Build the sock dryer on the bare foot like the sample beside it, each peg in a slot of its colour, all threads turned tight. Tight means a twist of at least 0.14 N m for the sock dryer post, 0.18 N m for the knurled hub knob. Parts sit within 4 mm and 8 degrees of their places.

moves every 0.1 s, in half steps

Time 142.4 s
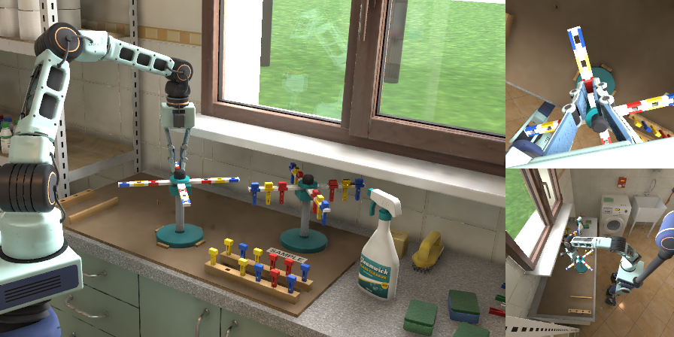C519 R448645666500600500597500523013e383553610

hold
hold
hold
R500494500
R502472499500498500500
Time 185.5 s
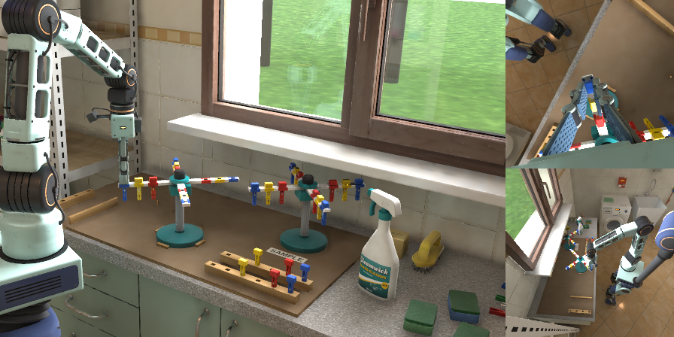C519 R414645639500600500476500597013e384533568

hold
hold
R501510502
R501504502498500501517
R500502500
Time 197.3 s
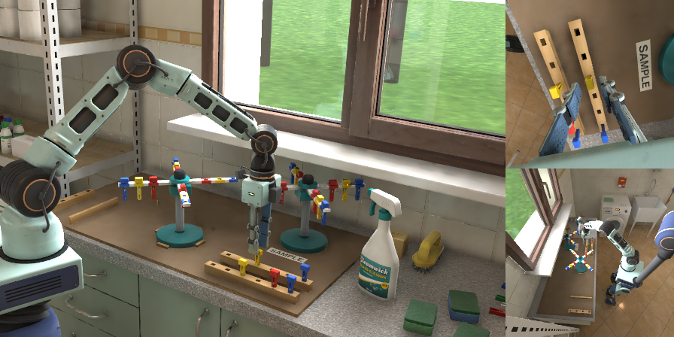C519 R509675600500600500552500585036e432562595

R500516500
hold
hold
R500498500500500500464
hold
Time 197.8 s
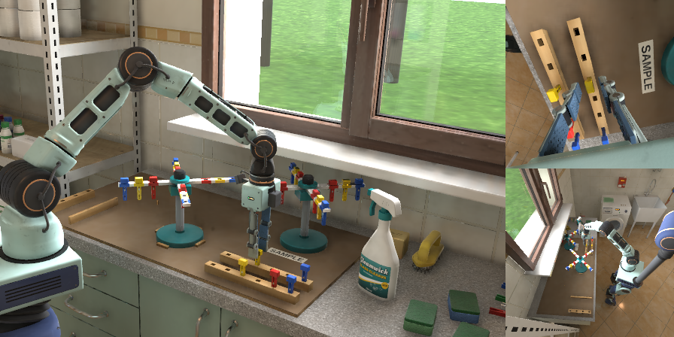C519 R509677600500600500552500585035e433562595

hold
hold
hold
hold
R500496500
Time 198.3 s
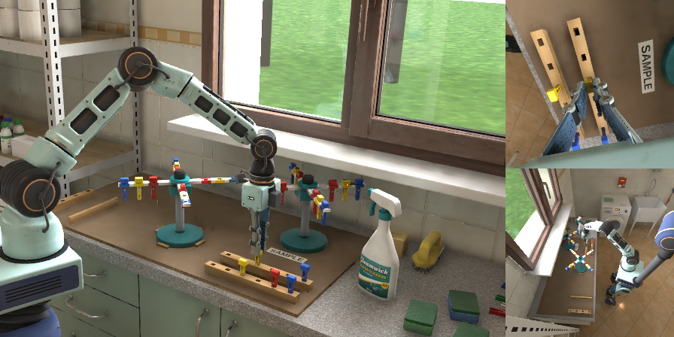C519 R509676600500600500552500585013e433562595

R500476500e489492504
R498452501
R487434505500508500500
R472422511500518500500
R455422518498524501500
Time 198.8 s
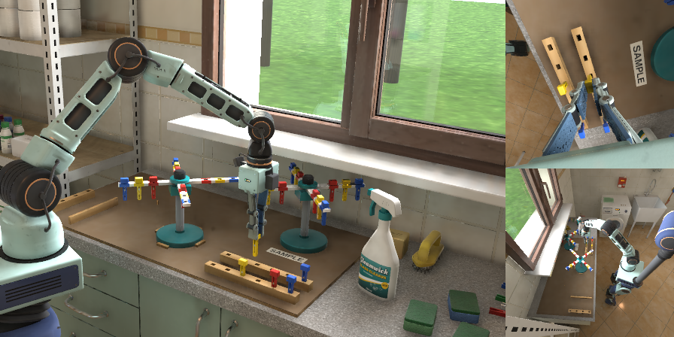C519 R506663601500600501557499582013e425556594

R442424523498528501500
R436430524498532501500
R433434523499534503500
R431436524499534503500
R431440524499532503500
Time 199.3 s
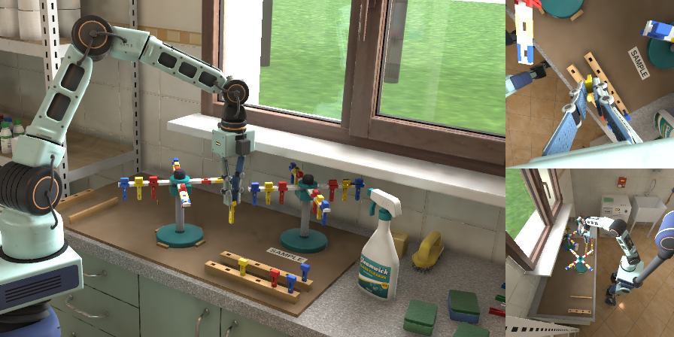C519 R488643608501600500579499561013e407544590

R430444527499534503500
R426446527499534503500
R422448529500532500500
R420452528498530501500
R424466528499526503500
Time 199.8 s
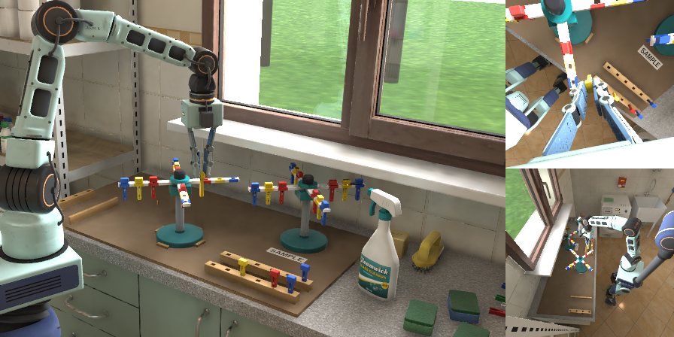C519 R468628616501600500594499534013e391536578

R437486526499522503500e471488468
R460510515499514503500e483496489
R483524507501506502500e493502504
R497520502
R500506500500502500500
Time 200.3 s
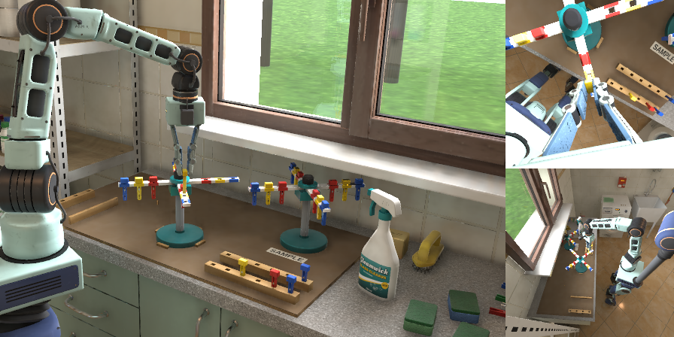C519 R458630619500600500597500524013e387535575

R500500500
hold
hold
hold
R500510500
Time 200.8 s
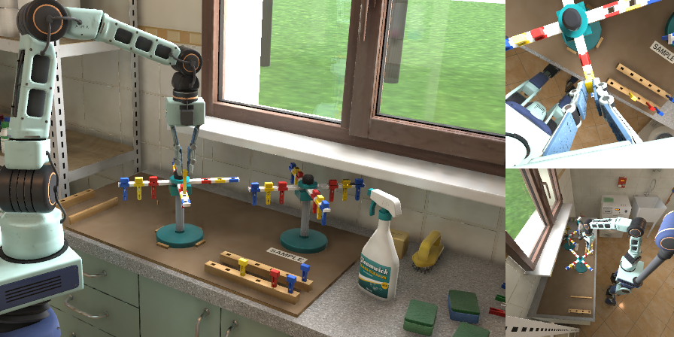C519 R458630619500600500597500523013e387535575

R500524500
R500536500
R500540500
R499546498
R497552499
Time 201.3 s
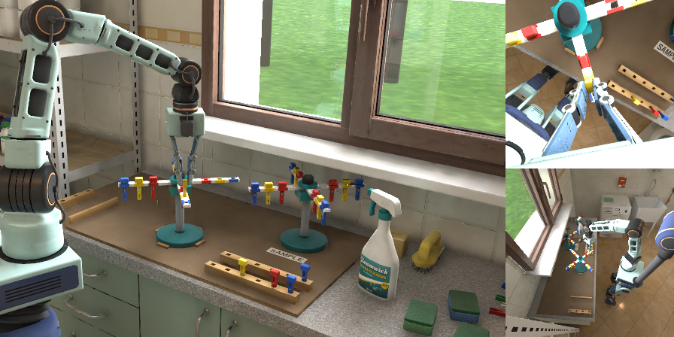C519 R458638619500600500597500523013e387536579

R498550501
R498544501
R500528500
hold
R498514501
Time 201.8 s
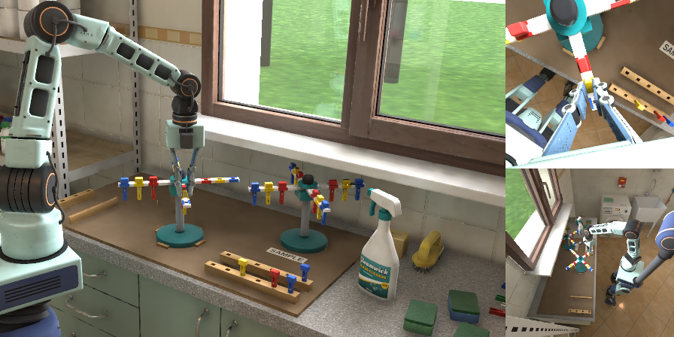C519 R458645619500600501597500523013e388537582

hold
hold
R498508501
R498502501498500501517
hold
hold
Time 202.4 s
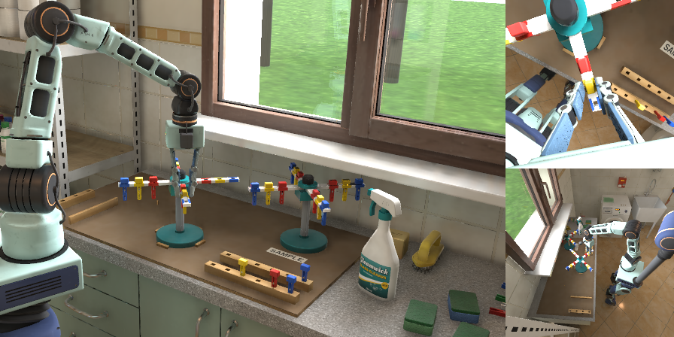C519 R458645619500600500597500523029e388537582

hold
R500496500
R502478499500498500500
R510460494500496500506
R538464481500492500500
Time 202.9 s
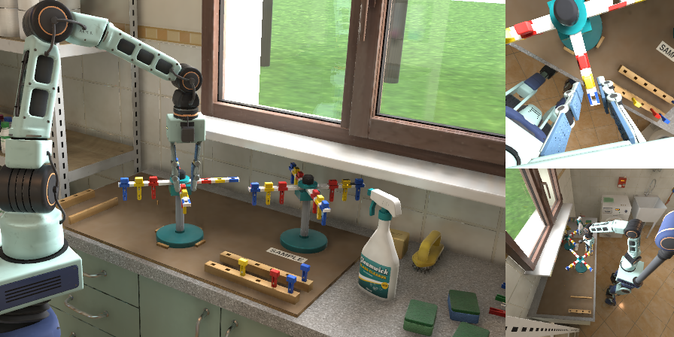C519 R460639618500600500597500525033e388536580

R568478469500486500500
R588496460500480500500
R595510457500476500500
R598518455502474499500
R598522455502474499500
